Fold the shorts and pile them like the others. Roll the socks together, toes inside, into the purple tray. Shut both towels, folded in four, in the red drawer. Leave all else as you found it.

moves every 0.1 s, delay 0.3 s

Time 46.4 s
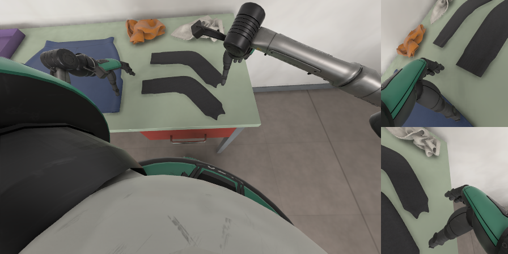C569 R529589341500600500539500592096t515488623i521606624m504606625r487607622l472604602e589548268 L421606345500600501462501408096t515512623i521394624m504394625r487393622l472396602e410589246 E523561

hold
E510495
E535484
E568469
E599455
E617446
E617446
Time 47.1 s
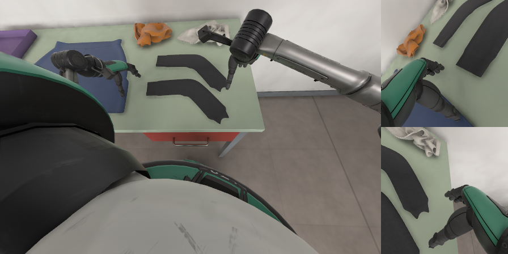C566 R537590338500600500545500589096t515488623i521606624m504606625r487607622l472604602e592549261 L430606350500600501455501411096t515512623i521394624m504394625r487393622l472396602e411590252 E527560

E597455
E563471
hold
hold
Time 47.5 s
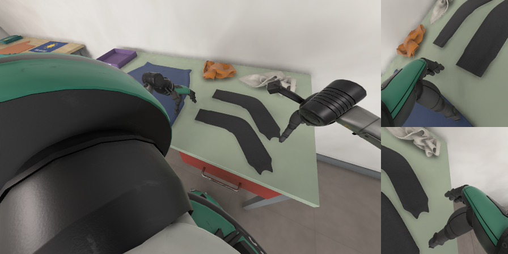C552 R580594306501600500581500559096t515488623i521606624m504606625r487607622l472604602e594553213 L489611365500600501420501440096t515512623i521394624m504394625r487393622l472396602e428594286 E554547

hold
hold
hold
hold
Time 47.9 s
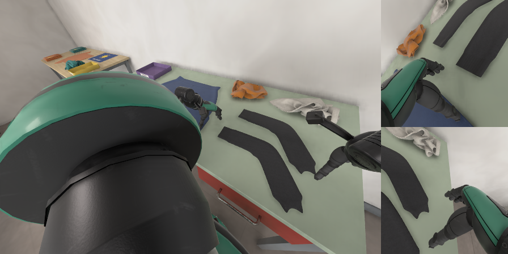C546 R591596291501600500589500545096t515488623i521606624m504606625r487607622l472604602e590555197 L511613364500600501411501454096t515512623i521394624m504394625r487393622l472396602e438596296 E563543

R500499500 L500499500
R500496500e501492500 L500496500
R500491500e501481499 L500491500e496490502
R500484500e499471499 L500485500e494482502
R499478499e498465498 L499479500e493476502
R499474499e497462498 L499474500e494474503
R500471499e497461499 L500471499500500499500e495474504
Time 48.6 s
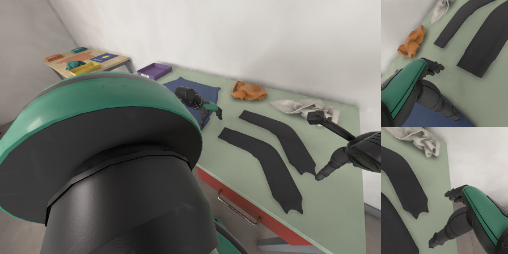C546 R591596291501600500589500545096t515488623i521606624m504606625r487607622l472604602e590552197 L511612364501600501411501454096t515512623i521394624m504394625r487393622l472396602e438595296 E563543

R500474500500500500500e497466499 L500475499e496476503
R500480500e496472499 L500480500500500500500e497478501
R500482500e496473499 L500481500e497478501
R500479500e496472499 L500479500e497477502
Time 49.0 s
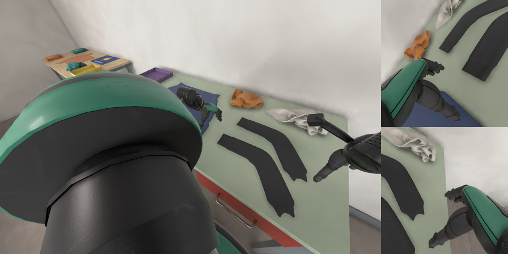C546 R595594293501600500589499545096t515488623i521606624m504606625r487607622l472604602e593547198 L515611366501600501411501454096t515512623i521394624m504394625r487393622l472396602e440595300 E563543

R500478500e496472499 L500478500e497477502
R500480500e496473499 L500480500e498477501
R500479500e496472499 L500478500e498477501
R500478500e497472499 L500478500e498477501
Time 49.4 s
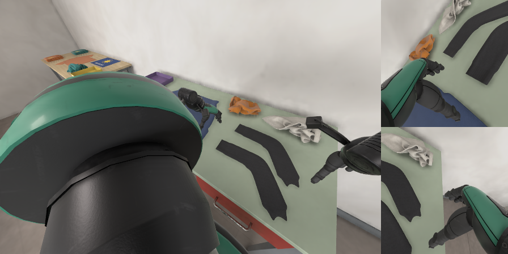C545 R598595294501600500589499545096t515488623i521606624m504606625r487607622l472604602e594544199 L518612367501600501411501454096t515512623i521394624m504394625r487393622l472396602e441595302 E563543

R500479500e497473500 L500479500e497477501
R500481500e497475500 L500481500e497477501
R500481500e497475500 L500481500e498477501
R500480500e498474500 L500480500e498477501
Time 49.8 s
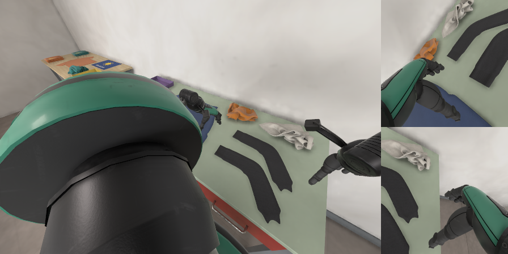C544 R600596296501600500589499545096t515488623i521606624m504606625r487607622l472604602e595542200 L521612369501600501411502454096t515512623i521394624m504394625r487393622l472396602e442595304 E563543

R500480500e498474500 L500480499e497477501
R500482499e498475500 L499481499500500501500e497477501
R500485499e498476501 L499485500e497477500
R500491500e498482501 L500491500e497483499
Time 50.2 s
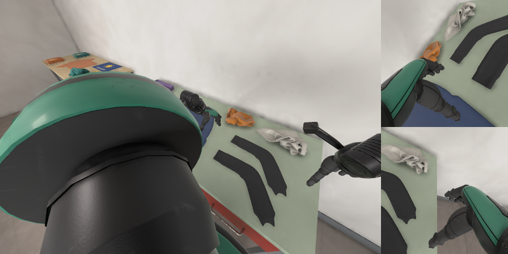C544 R602597296501600500589499545096t515488623i521606624m504606625r487607622l472604602e596541201 L523614370501600501411501454096t515512623i521394624m504394625r487393622l472396602e443595306 E563543

Re499491501 Le498492499
hold
L500499500
hold
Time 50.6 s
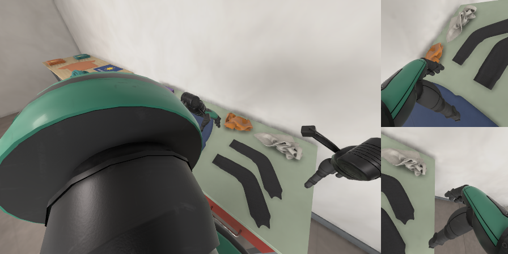C544 R603599297501600500589499545096t515488623i521606624m504606625r487607622l472604602e596540201 L524616370500600501411501454096t515512623i521394624m504394625r487393622l472396602e443594306 E563543

hold
E497500
L500499500 E480501
E450502
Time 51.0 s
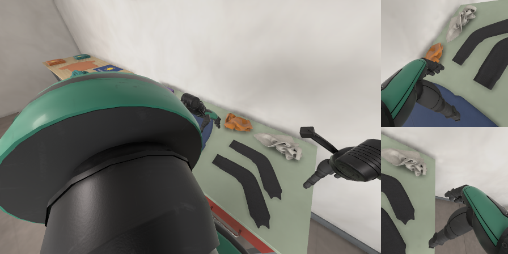C544 R603600297501600500589499545096t515488623i521606624m504606625r487607622l472604602e596540201 L523616370500600501411501454096t515512623i521394624m504394625r487393622l472396602e443594306 E563543

E415504
E384505
E362506
E353506
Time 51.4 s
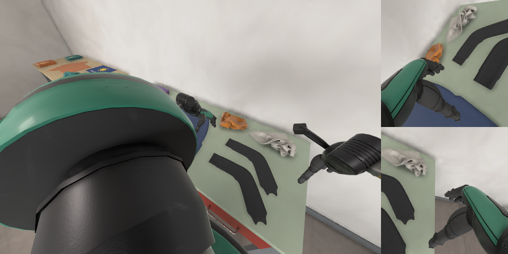C544 R600599301501600500588499548096t515488623i521606624m504606625r487607622l472604602e597539205 L518616371500600501413501451096t515512623i521394624m504394625r487393622l472396602e440594304 E561543

E357506
E374506
E403505
E439503
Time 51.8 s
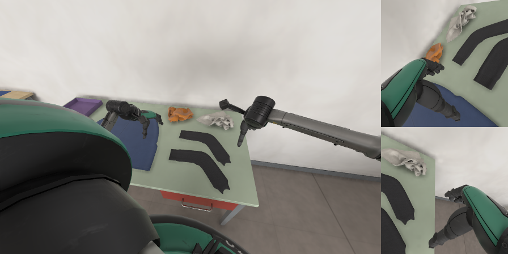C545 R547599344501600501549499587096t515488623i521606624m504606625r487607622l472604602e594539261 L440615360500600501452501412096t515512623i521394624m504394625r487393622l472396602e409594262 E529544

hold
hold
hold
hold
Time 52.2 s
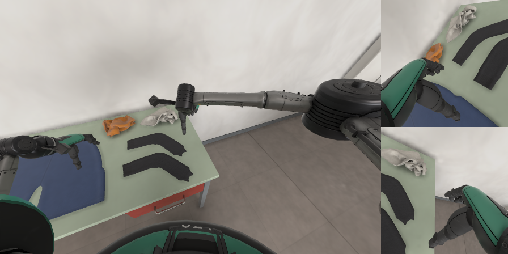C546 R490598353500600501505499600096t515488623i521606624m504606625r487607622l472604602e570538301 L388615320499600501496501400096t515512623i521394624m504394625r487393622l472396602e404593219 E502546

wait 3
B500501501
B499504502
B497508503
B496511504
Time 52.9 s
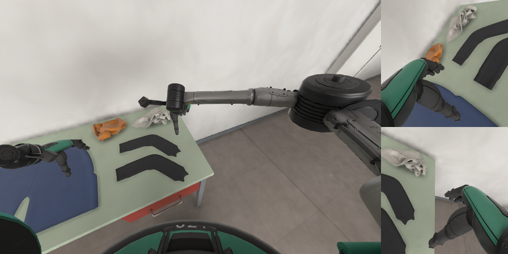C547 R485598353500600501501499600096t515488623i521606624m504606625r487607622l472604602e567538303 L384615315499600501500501400096t515512623i521394624m504394625r487393622l472396602e404593215 E500546

B495515506
B494518508
B493521509
B492524510
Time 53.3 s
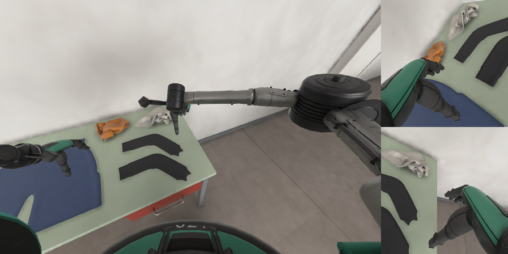C547 R485598353500600501501499600096t515488623i521606624m504606625r487607622l472604602e568538303 L384615315499600501500501400096t515512623i521394624m504394625r487393622l472396602e404593215 E500546

B490527511
B489530512
B489532514
B488535515
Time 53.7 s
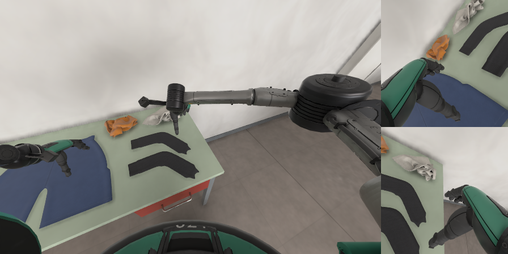C547 R485598353500600501501499600096t515488623i521606624m504606625r487607622l472604602e568538303 L384615315499600501500501400096t515512623i521394624m504394625r487393622l472396602e405593215 E500546

B487537516
B486540516
B485542517
B485543518
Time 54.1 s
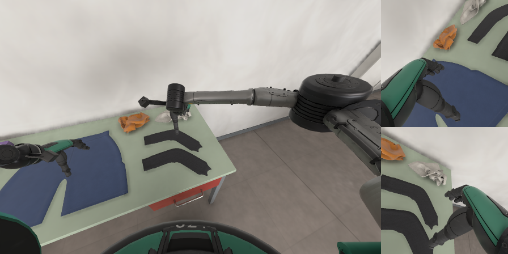C547 R485598353500600501501499600096t515488623i521606624m504606625r487607622l472604602e569538304 L384615315499600501500501400096t515512623i521394624m504394625r487393622l472396602e406593216 E500546

B484544519
B484546520
B483547520
B483548520
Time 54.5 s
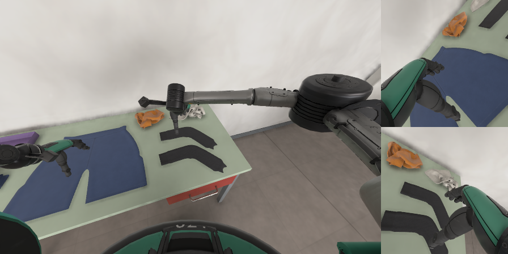C547 R485598353500600501501499600096t515488623i521606624m504606625r487607622l472604602e570538304 L384615316499600501500501400096t515512623i521394624m504394625r487393622l472396602e406593216 E500546

B483548520
R500499499 B483549520
B483549521
B483549521
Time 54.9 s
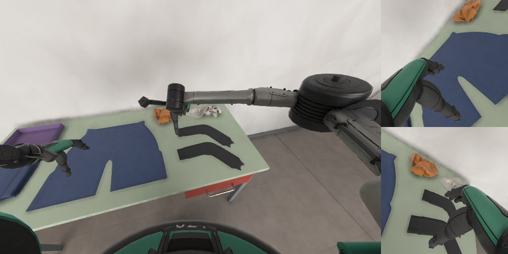C547 R485598353500600501501499600096t515488623i521606624m504606625r487607622l472604602e570538304 L384615315499600501500501400096t515512623i521394624m504394625r487393622l472396602e406593216 E500546

B483548520
B483547520
B483546520
B484545519
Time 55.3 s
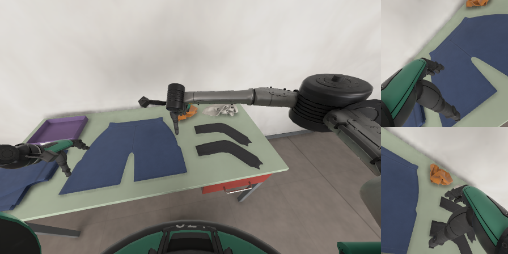C547 R485598353500600501501499600096t515488623i521606624m504606625r487607622l472604602e570538304 L384615315499600501500501400096t515512623i521394624m504394625r487393622l472396602e407593216 E500546

B484544518
B485543518
B486541517
B487539516
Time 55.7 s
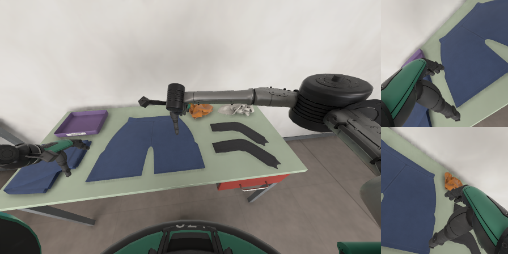C546 R485598353500600501501499600096t515488623i521606624m504606625r487607622l472604602e570538304 L384615316499600501500501400096t515512623i521394624m504394625r487393622l472396602e406593216 E500546

B487536515
B488534515
B489532514
B490529512
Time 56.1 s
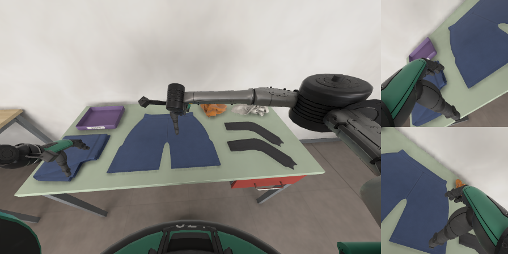C547 R485598353500600501501499600096t515488623i521606624m504606625r487607622l472604602e570538304 L384615315500600501500501400096t515512623i521394624m504394625r487393622l472396602e406593216 E500546

B491526510
B492523510
B493520509
B494516507
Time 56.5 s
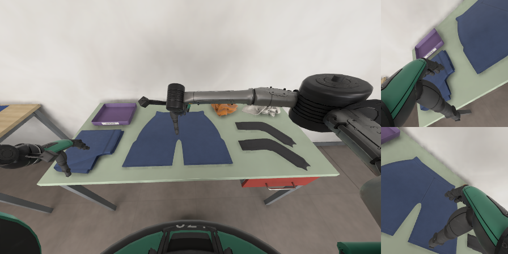C547 R485598353500600501501499600096t515488623i521606624m504606625r487607622l472604602e567538304 L384615316499600501500501400096t515512623i521394624m504394625r487393622l472396602e404593215 E500546

B495513505
B497510504
B498507503
hold
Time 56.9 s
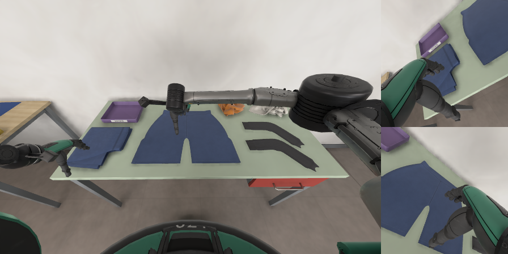C547 R485598353500600501501499600096t515488623i521606624m504606625r487607622l472604602e568538304 L384615316500600501500501400096t515512623i521394624m504394625r487393622l472396602e405593215 E500546

hold
hold
hold
hold
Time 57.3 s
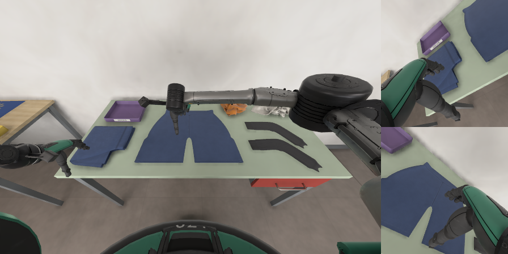C547 R485598353500600501501499600096t515488623i521606624m504606625r487607622l472604602e567538303 L384615315500600501500501400096t515512623i521394624m504394625r487393622l472396602e405593215 E500546

hold
hold
B501500504
B504501513
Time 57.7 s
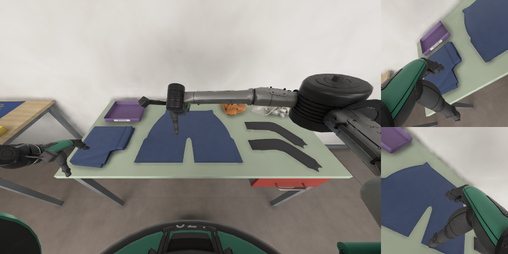C547 R485598353500600501501499600096t515488623i521606624m504606625r487607622l472604602e567538303 L384615315499600501500501400096t515512623i521394624m504394625r487393622l472396602e404593215 E500546

B508501525
B511502536
B514503546
B516504555
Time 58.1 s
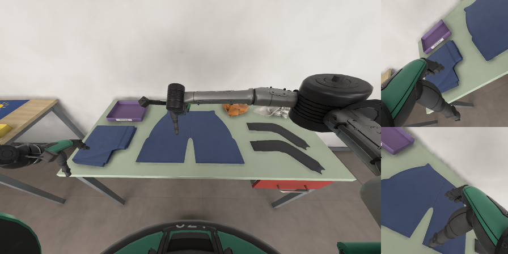C546 R485598353500600501501499600096t515488623i521606624m504606625r487607622l472604602e567538303 L384615316499600501500501400096t515512623i521394624m504394625r487393622l472396602e404593216 E500546

B519504564
B521505571
B522505576
B523505579
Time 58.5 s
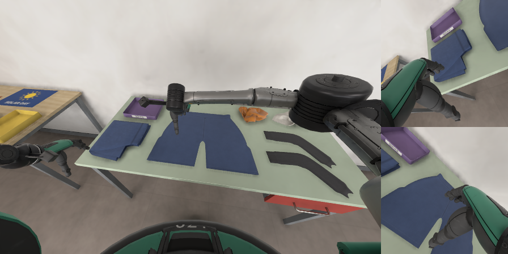C547 R485598353500600501501499600096t515488623i521606624m504606625r487607622l472604602e567538303 L384615315499600501500501400096t515512623i521394624m504394625r487393622l472396602e404593215 E500546

B524505582
B524506582
B524506580
B523505577
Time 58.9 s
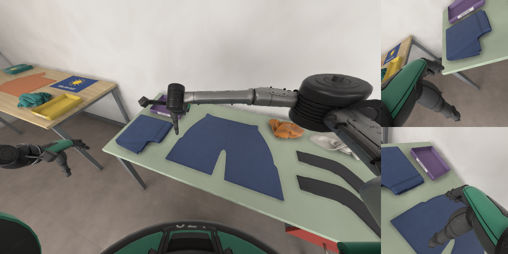C547 R485598353500600501501499600096t515488623i521606624m504606625r487607622l472604602e569538300 L384615316499600501500501400096t515512623i521394624m504394625r487393622l472396602e404593216 E500546

B521505573
B519505566
B517504558
B515502549
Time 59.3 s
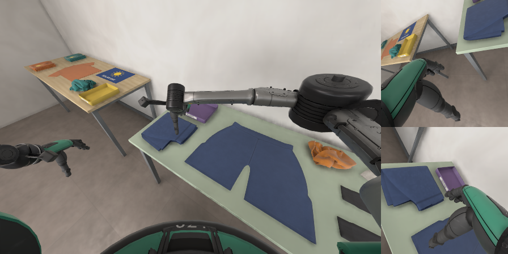C547 R485598353500600501501499600096t515488623i521606624m504606625r487607622l472604602e569538300 L384615315499600501500501400096t515512623i521394624m504394625r487393622l472396602e404593216 E500546

B512502539
B508502528
B505501516
hold
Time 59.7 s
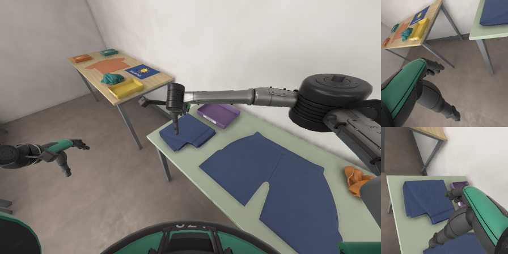C547 R485598353500600501501499600096t515488623i521606624m504606625r487607622l472604602e567538303 L384615315500600501500501400096t515512623i521394624m504394625r487393622l472396602e404593214 E500546

hold
hold
hold
hold
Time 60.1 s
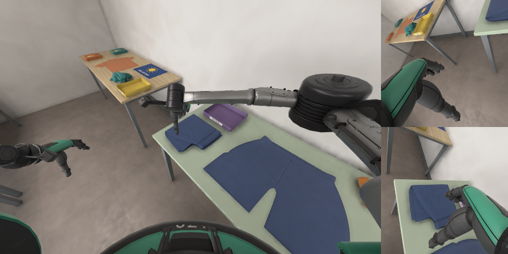C547 R485598353500600501501499600096t515488623i521606624m504606625r487607622l472604602e567538303 L384615315500600501500501400096t515512623i521394624m504394625r487393622l472396602e404593214 E500546

hold
hold
R499501498498501502500
R498503495495503506500
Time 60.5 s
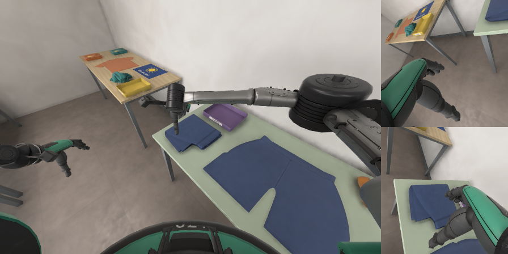C547 R485598353500600501501499600096t515488623i521606624m504606625r487607622l472604602e567538303 L384615315499600501500501400096t515512623i521394624m504394625r487393622l472396602e404593215 E500546

R496506493492504509500
R494507491488505512500e507506498
R493506490485508515500e507507498
R491504489483510518500e511511496
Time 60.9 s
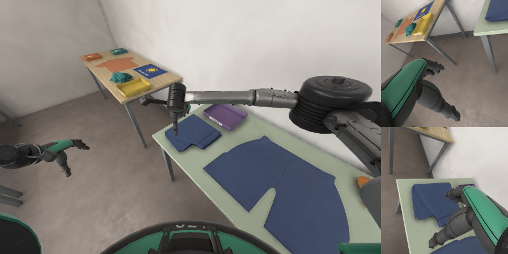C547 R484599352495600496503504600096t515488623i521606624m504606625r487607622l472604602e568539303 L384615316499600501500501400096t515512623i521394624m504394625r487393622l472396602e404593215 E500546

R489503487481512522500e512515495
R488499488478514525500e514515494
R488494490475517527500e515516493
R489487495473520530500e517518491
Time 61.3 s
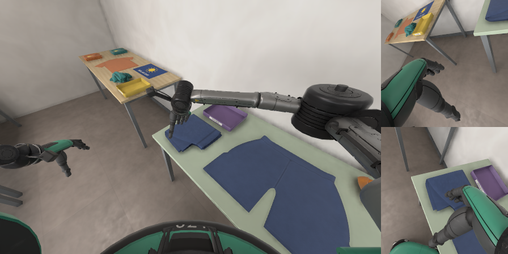C547 R480601346470593477511527596096t515488623i521606624m504606625r487607622l472604602e571543302 L384615315499600501500501400096t515512623i521394624m504394625r487393622l472396602e404593215 E500546

R491480501471523532500e518519489
R495474508469525534500e519519487
R503469517468528536500e521520485
R513465528467531537500e522520483
